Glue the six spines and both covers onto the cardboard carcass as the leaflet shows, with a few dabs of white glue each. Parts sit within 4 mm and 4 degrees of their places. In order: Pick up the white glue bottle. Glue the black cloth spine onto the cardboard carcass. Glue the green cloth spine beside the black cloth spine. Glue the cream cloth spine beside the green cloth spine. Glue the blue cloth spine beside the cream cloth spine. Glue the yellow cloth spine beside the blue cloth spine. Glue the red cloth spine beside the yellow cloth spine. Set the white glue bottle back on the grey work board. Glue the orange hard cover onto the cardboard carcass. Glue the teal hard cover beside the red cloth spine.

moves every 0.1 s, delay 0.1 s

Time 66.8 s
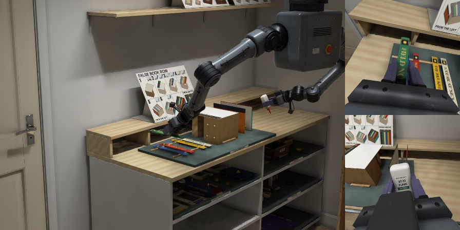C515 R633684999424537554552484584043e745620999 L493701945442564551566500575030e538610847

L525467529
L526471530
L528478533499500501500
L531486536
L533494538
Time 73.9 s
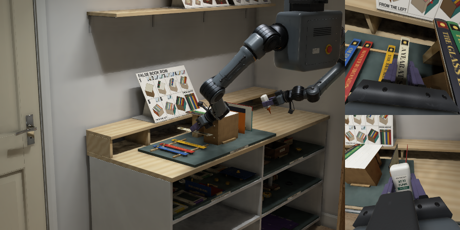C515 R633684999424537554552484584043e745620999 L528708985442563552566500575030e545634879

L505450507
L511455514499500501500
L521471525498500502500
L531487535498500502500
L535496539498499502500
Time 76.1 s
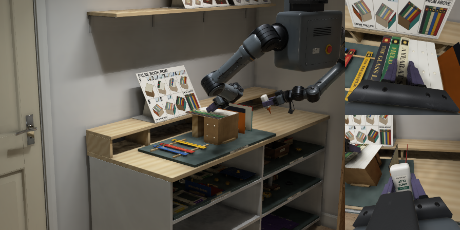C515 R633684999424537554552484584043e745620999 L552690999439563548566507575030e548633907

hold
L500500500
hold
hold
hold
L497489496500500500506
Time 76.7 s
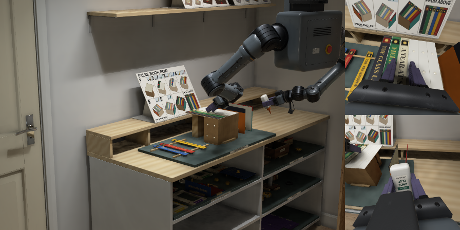C515 R633684999424537554552484584043e745620999 L551690999439563548566507575036e548633907

L491480490501500500500
L480485479e487496473
L472495468501500499500e488498459
L468499463
L466499463501500499500
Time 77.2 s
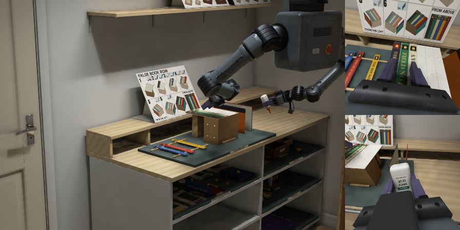C515 R633684999424537554552484584043e745620999 L544684999439563549566506575042e543631896

L467499463502500499500
L468500463
L467501464501500499500
L467504464502500499500
L468512464
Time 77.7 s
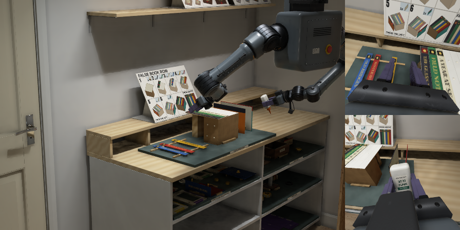C515 R633684999424537554552484584043e745620999 L525684982441563550566503575042e539625870

L471520467
L474527470
L476533472501500499500
L476535473
L476535474
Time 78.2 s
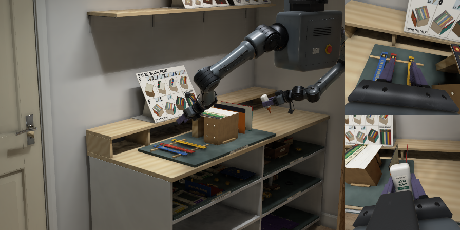C515 R633684999424537554552484584043e745620999 L509696964441562551566501575042e538618857

L478535474
L479534475
L482527479
L487519485
L494511492
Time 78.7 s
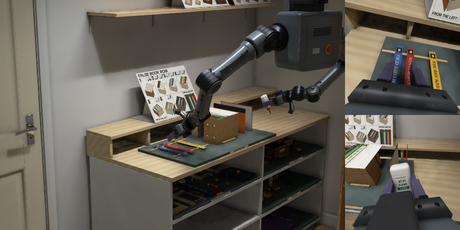C515 R633684999424537554552484584043e745620999 L496716949441562552566500575042e541621856

L499504498
hold
hold
L500510500
L499520500
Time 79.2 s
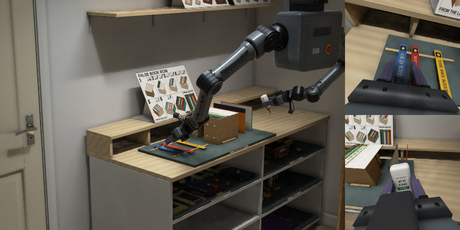C515 R633684999424537554552484584043e745620999 L495718948441562552566500575042e541622856

L501520501
L500514500
L499508499
hold
L500501501
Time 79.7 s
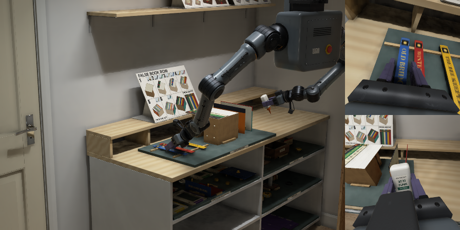C515 R633684999424537554552484584043e745620999 L495726948441562552566500575042e543627860

L501501501501500500485
hold
hold
L499499500
hold
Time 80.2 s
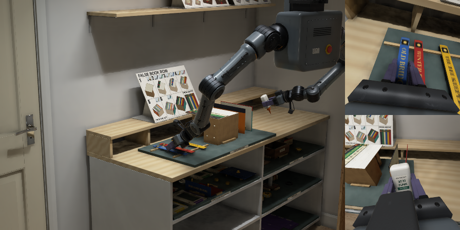C515 R633684999424537554552484584043e745620999 L495726948441562552566500575030e544628860

hold
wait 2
L500485500
L501470501
L502459503499500500500
L506454508
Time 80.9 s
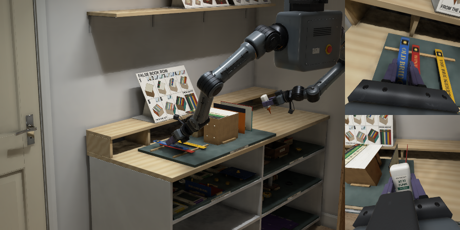C515 R633684999424537554552484584043e745620999 L495717948441562552566500575030e542623857

L513455516
L520460523
L524463527
L525464528499500501500
L526468530
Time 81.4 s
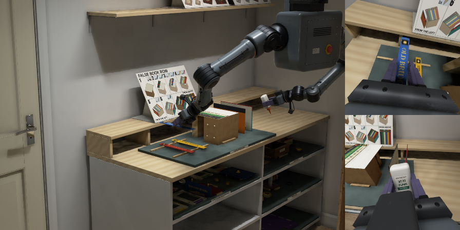C515 R633684999424537554552484584043e745620999 L507692961441562551566501575030e537614854

L527471533
L531480535499500501500
L533489537
L534496539
L534499539499500501500
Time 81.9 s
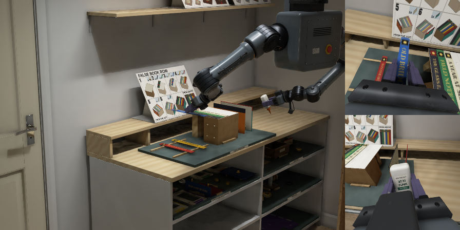C515 R633684999424537554552484584043e745620999 L522683979440562550566503575030e538621864

L534500539
L534500539
L534500538499500501500
L535500538
L534501538499500501500
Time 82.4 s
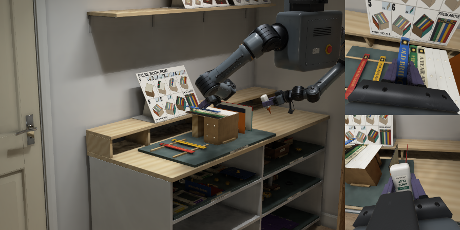C515 R633684999424537554552484584043e745620999 L541683999439562549566505575030e541630890

L532502536
L526504529
L519508521
L512512513
L507514507
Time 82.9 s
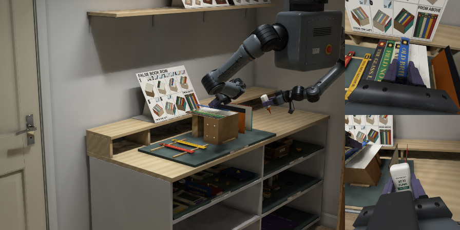C515 R633684999424537554552484584043e745620999 L556685999439562549566507575030e549632912

L503510502
hold
hold
L500500500
L500501500
L501503501
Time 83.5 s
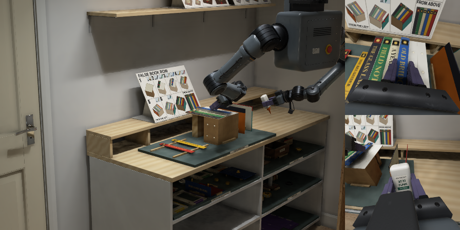C515 R633684999424537554552484584043e745620999 L557689999439562549566506575030e551634914

L501505501
hold
L500501500499500500510
L499500500499500500506
hold
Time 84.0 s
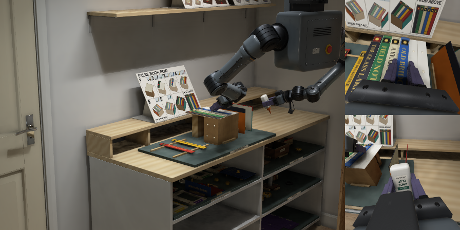C515 R633684999424537554552484584043e745620999 L557690999439562548566507575030e552634914

hold
hold
hold
hold
hold
L497489495501500500506
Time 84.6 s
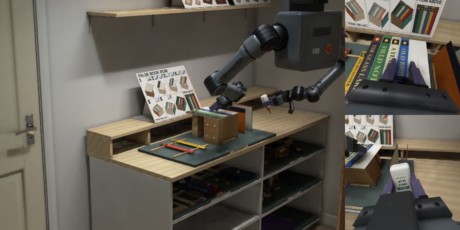C515 R633684999424537554552484584043e745620999 L557690999439563548566507575036e552634914

L491480489
L479485478
L470495468501500499500e482496461
L466499462502500499500e483497453
L466499461502500499500
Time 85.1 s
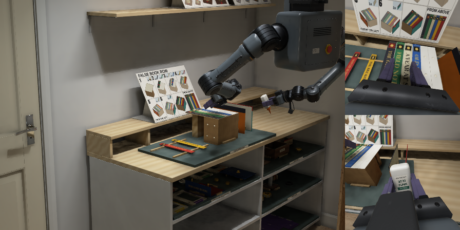C515 R633684999424537554552484584043e745620999 L545684999439562550566505575042e543631897

L466499462
L466502463501500499500
L468512466502500499500
L472524469
L480536477501500500500
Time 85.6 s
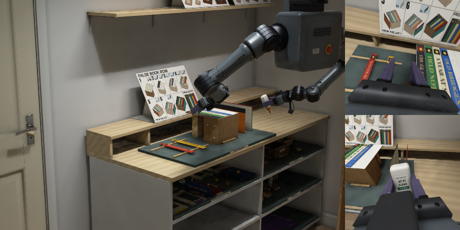C515 R633684999424537554552484584043e746620999 L528688986440562551566502575042e539627877

L486544484
L490548488501500499500
L492546490
L493538492
L495527494
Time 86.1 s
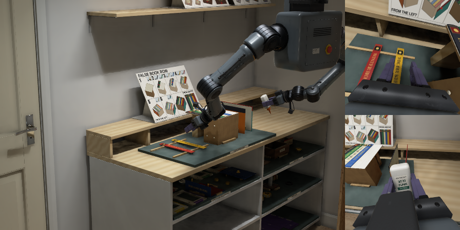C515 R633684999424537554552484584043e745620999 L521714977441562552566500575042e543632874

L497514497
L500504499
L500500500
hold
L500500500
hold
L500505500
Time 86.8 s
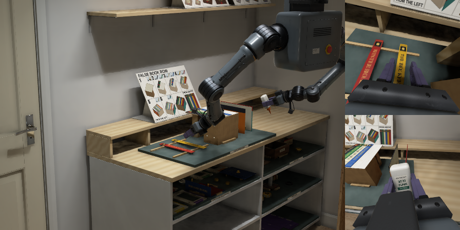C515 R633684999424537554552484584043e745620999 L520717976441562552566500575042e544633875

L500515500
L500520500
L500517500
L500511500
L500506500
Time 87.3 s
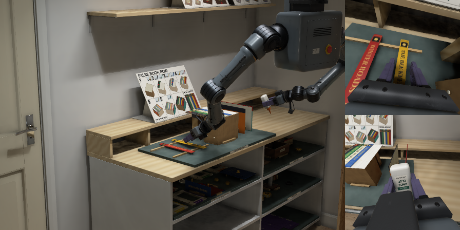C515 R633684999424537554552484584043e745620999 L520725976441562552566500575042e547636878

hold
hold
L500500500500500500485
hold
hold
hold
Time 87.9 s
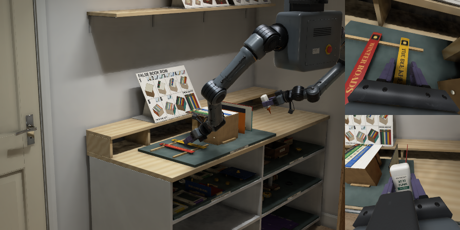C515 R633684999424537554552484584043e745620999 L520726976441562552566500575041e548637878

hold
hold
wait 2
L500485500
L500469500
L500458501
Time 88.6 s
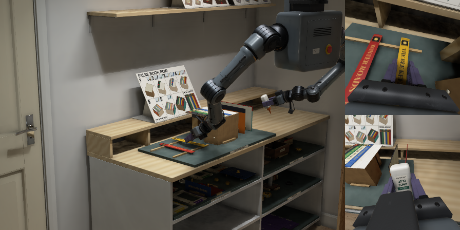C515 R633684999424537554552484584043e745620999 L520722976441562552566500575030e547636877

L503452504
L507450509
L511452513499500501500
L514453517
L517457520499500501500
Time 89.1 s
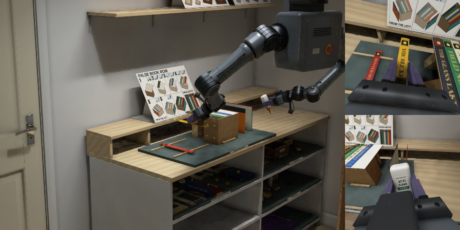C515 R633684999424537554552484584043e745620999 L525693982441562552566501575030e539626872

L523468527499500501500
L529480534499500501500
L533490538499500501500
L534497539499500501500
L535501539499500501500
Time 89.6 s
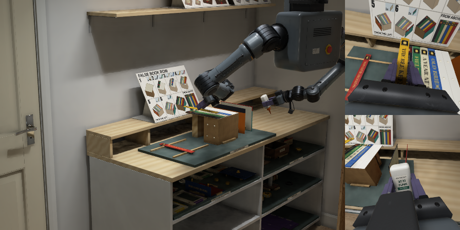C515 R633684999424537554552484584043e745621999 L539682998440562551566504575030e540629886

L534501539499500501500
L533500538499500501500
L532501536499500501500
L527504529
L519508520
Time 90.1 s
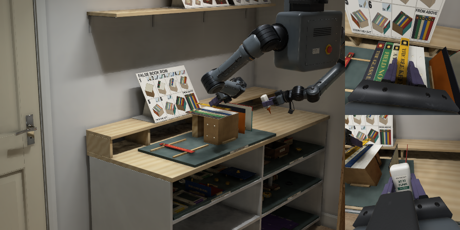C515 R633684999424537554552484584043e745621999 L557683999438561549566507575030e549631913

L511513512
L506515507e514508507
L503510503
hold
hold
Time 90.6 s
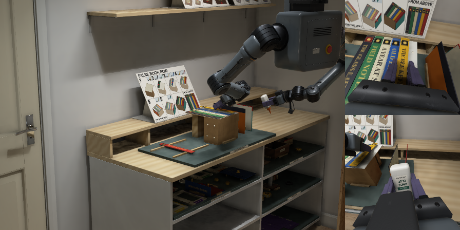C515 R633684999424537554552484584043e745620999 L562689999438561549566507575030e557634920

hold
L501503501
L501506501
hold
L499501500499500500506
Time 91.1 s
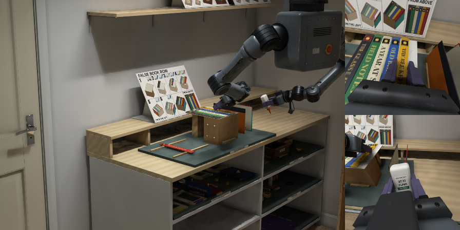C515 R633684999424537554552484584043e745620999 L562690999438561549566507575030e557635920

L499500500
hold
hold
hold
hold
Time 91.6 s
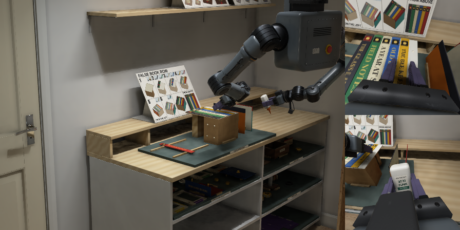C515 R633684999424537554552484584043e745620999 L562690999438562549566507575036e557635920

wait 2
L496489495501500500506
L489480488
L477485476
L469495465
L465499460501500499500
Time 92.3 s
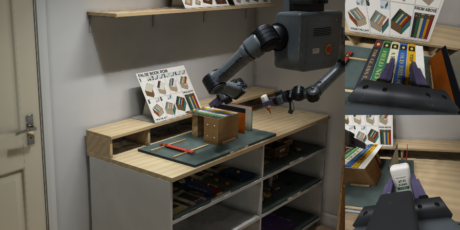C515 R633684999424537554552484584043e745620999 L553685999438561549566507575042e547632910

L465499460
L465500460501500499500e485495451
L465500461e489494449
L465499460501500499500e491491450
L464499460e492486451
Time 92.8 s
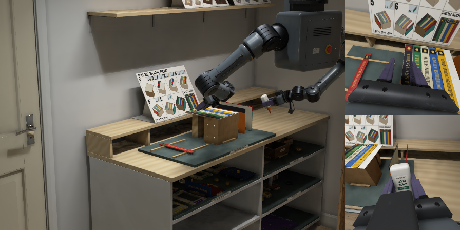C515 R633684999424537554552484584043e745620999 L535684993440562551566504575042e540629887

L464502461502500500500e493483454
L466506462
L469516464501500499500
L471527468
L476537473
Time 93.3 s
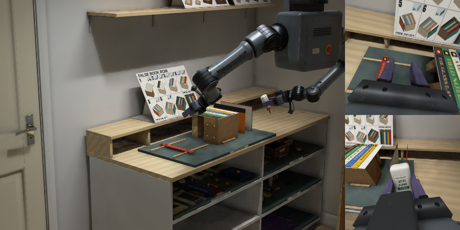C515 R633684999424537554552484584043e745620999 L516689972440561552566501575042e537620864

L480543477
L482544479501500500500
L483543480
L486536483
L490526487
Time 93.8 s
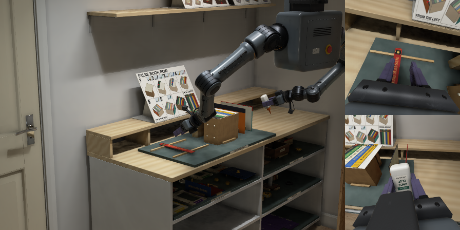C515 R633684999424537554552484584043e745620999 L505714959440561553567501575042e540624861

L495513493500500499500
L498504498
L499500500
hold
L501502500
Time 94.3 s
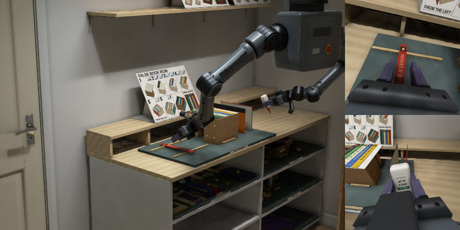C515 R633684999424537554552484584043e745620999 L503717957441561553567500575042e541625861

L500510500
L500519500
L501519501
L500514500
L499508500
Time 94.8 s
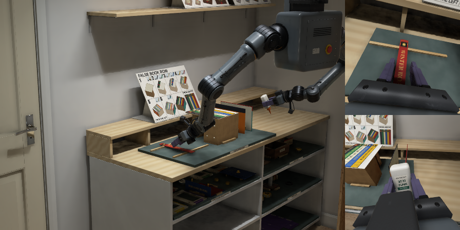C515 R633684999424537554552484584043e745620999 L504725958441561553567500575042e543629864

L500504500
hold
L500500500
L499500500500500500485
hold
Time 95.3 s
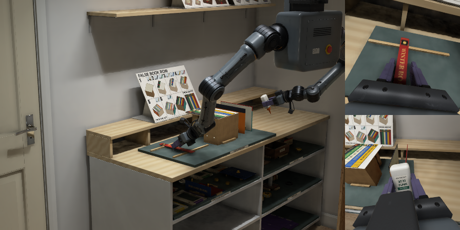C515 R633684999424537554552484584043e745620999 L503726957441561553567500575042e544630865

hold
hold
hold
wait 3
L500484500
L501468500
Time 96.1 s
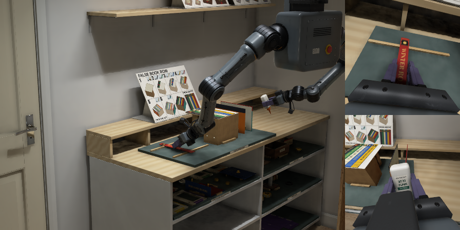C515 R633684999424537554552484584043e745620999 L503726958441561553567500575030e544630865

L502457503
L507453509
L515455518500500501500
L521460525
L525463528499500500500
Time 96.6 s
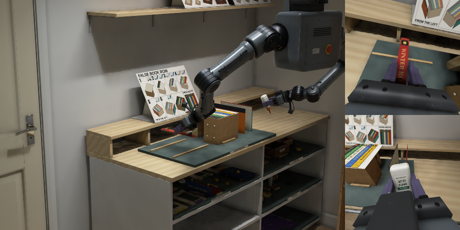C515 R633684999424537554552484584043e745620999 L507704962441561553567501575030e538620859

L525463529
L526467531500500501500
L529473534499500501500
L533482537
L534490539500500501500
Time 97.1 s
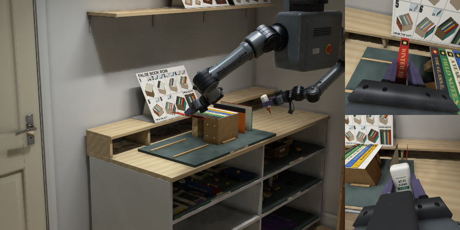C515 R633684999424537554552484584043e745620999 L522685978440561552567502575030e537623867

L535497539499500501500
L535499540
L535500540500500501500
L535500540499500501500
L535500540
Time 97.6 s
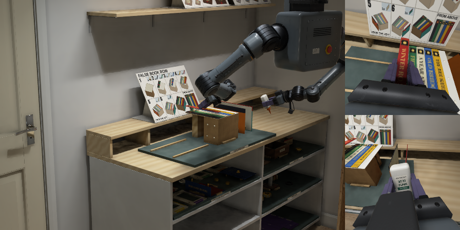C515 R633684999424537554552484584043e745620999 L543683999439561551567504575030e543630899

L536501540499500501500
L535501539
L533500537
L527504530499500500500
L520508522
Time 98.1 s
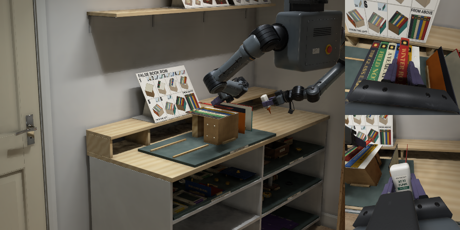C515 R633684999424537554552484584043e745620999 L561683999438561550566506575030e553632919

L512513513
L507515507
L503510503
hold
hold
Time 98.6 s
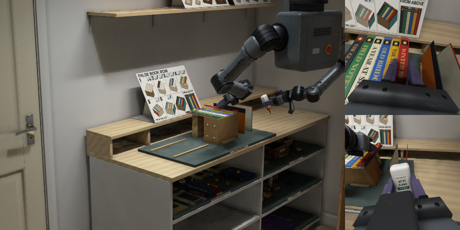C515 R633684999424537554552484584043e745620999 L567689999438561549566507575030e561634926

hold
L501503500
L501506501e506503501
Le505503500
L500501500500500500506
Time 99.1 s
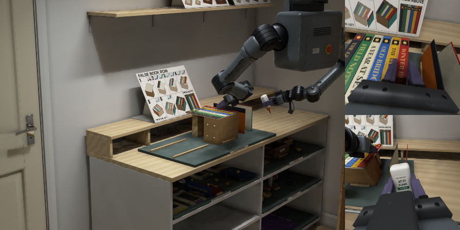C515 R633684999424537554552484584043e745620999 L568690999438561549566507575030e563635926

hold
hold
hold
hold
hold
L502489503500500500494
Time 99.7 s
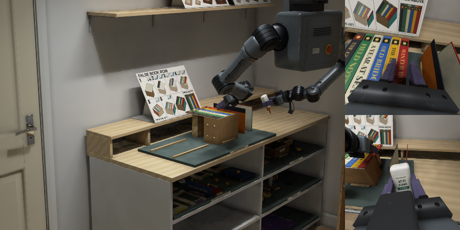C515 R633684999424537554552484584043e745620999 L567690999438561549566507575036e563635926

L505479508501500500500
L513484522501500499500
L522496534502500498500
L527500540502501497500
L524500538502501497500
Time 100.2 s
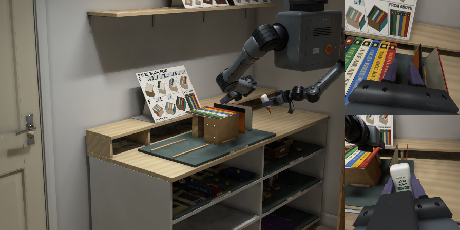C515 R633684999424537554552484584043e745620999 L575685999439561551567504575030e568634933

L519501530502501498500
L515501522
L508500512501500499500
hold
hold
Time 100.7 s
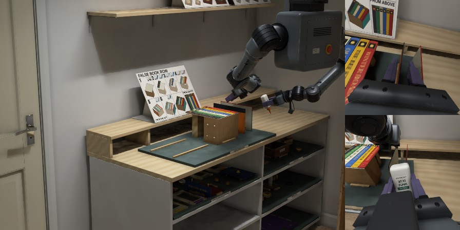C515 R633684999424537554552484584043e745620999 L582685999442562553567500574030e583632943

hold
L500510501
L500520501e513505501
L500521499
L501516499
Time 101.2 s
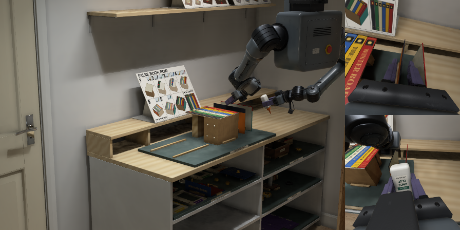C515 R633684999424537554552484584043e745620999 L582690999442562553567500574030e586633943

L500508500
hold
L500500500
L499500500500500500470
hold
L500500500
hold
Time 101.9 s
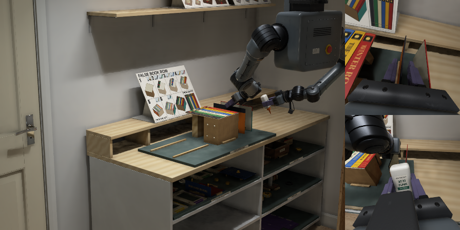C515 R633684999424537554552484584043e745620999 L582693999442562553567500574030e588634943

hold
hold
hold
hold
L500484500
L500467500
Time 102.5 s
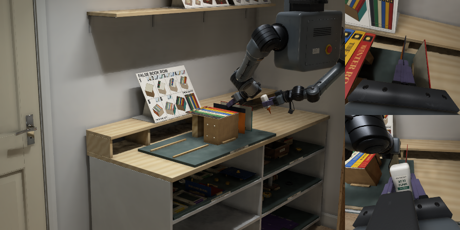C515 R633684999424537554552484584043e745620999 L582693999442562553567500574002e588634944

L498455500
L498448499
L496446497
L494446494
L490448489
